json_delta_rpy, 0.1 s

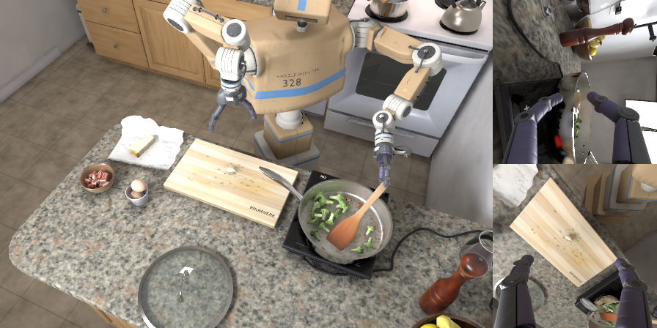R 272 -367 1167, 0 0 -100, 0 100 0, 126, tips 0 -74 146, 0 74 147. L 613 17 1045, 83 -49 -27, 19 -22 96, 38, tips 0 27 146, 0 -27 147. Camera 1095 -649 2011, -59 23 -77, 38 93 -1

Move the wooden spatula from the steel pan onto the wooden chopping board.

{"left": {"position": {"x": 0.0, "y": 0.1, "z": 0.0}, "grip": 0.23, "thumb": {"thumb_x": 0.0, "thumb_y": -2.4, "thumb_z": 0.0}, "index": {"index_x": 0.0, "index_y": 2.6, "index_z": 0.0}}}
